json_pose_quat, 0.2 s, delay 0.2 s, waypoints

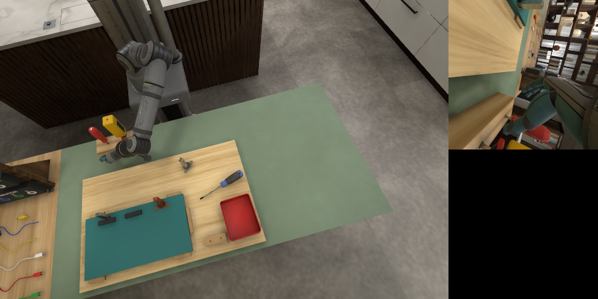R 425 -159 979, -70 -31 -64, 40 -92 0, 70, tips 13 -2 104, 18 81 106, 4 80 105. Base. Camera 920 246 1774, -43 4 -90, 25 96 -8
{"arm": {"position": [0.425, -0.159, 0.979], "rotation": [0.086, 0.887, 0.186, -0.413], "gripper": 0.070, "thumb": [0.013, -0.002, 0.104], "index": [0.018, 0.081, 0.106], "middle": [0.004, 0.080, 0.105]}, "base": [0.000, 0.000, 0.000]}

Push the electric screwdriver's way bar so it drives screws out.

{"arm": {"position": [0.398, -0.165, 0.971], "rotation": [0.086, 0.887, 0.187, -0.413]}}
